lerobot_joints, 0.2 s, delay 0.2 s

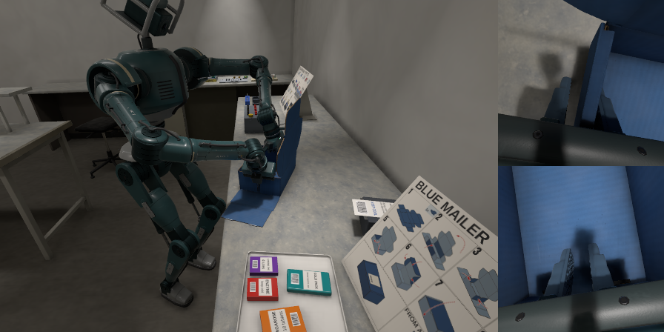R joints 69 31 -90 79 98 -56 -54, 501 -62 20, -2 50 -87, 100 5 1, 20. L joints 90 26 -120 93 65 -58 79, 518 132 21, 33 7 -94, 0 -100 -7, 26. Torso joints 401. Base. Camera 794 -857 551, -36 81 -47, 92 39 -4
{"right_j1.pos": 68.9, "right_j2.pos": 31.4, "right_j3.pos": -90.1, "right_j4.pos": 79.0, "right_j5.pos": 98.2, "right_j6.pos": -55.6, "right_j7.pos": -53.8, "right_grip.pos": 18, "left_j1.pos": 89.8, "left_j2.pos": 26.1, "left_j3.pos": -120.3, "left_j4.pos": 93.2, "left_j5.pos": 65.3, "left_j6.pos": -58.1, "left_j7.pos": 78.6, "left_grip.pos": 24, "t1.pos": 401.2, "forward.pos": 0.0, "left.pos": 0.0, "turn_left.pos": 0.0}

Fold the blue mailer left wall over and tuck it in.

{"right_j1.pos": 67.7, "right_j2.pos": 31.1, "right_j3.pos": -90.0, "right_j4.pos": 78.0, "right_j5.pos": 98.8, "right_j6.pos": -54.9, "right_j7.pos": -54.8, "right_grip.pos": 19, "left_j1.pos": 88.1, "left_j2.pos": 25.1, "left_j3.pos": -121.7, "left_j4.pos": 91.9, "left_j5.pos": 60.7, "left_j6.pos": -57.4, "left_j7.pos": 82.0, "left_grip.pos": 15, "t1.pos": 398.7, "forward.pos": 0.2, "left.pos": 0.0, "turn_left.pos": 0.0}
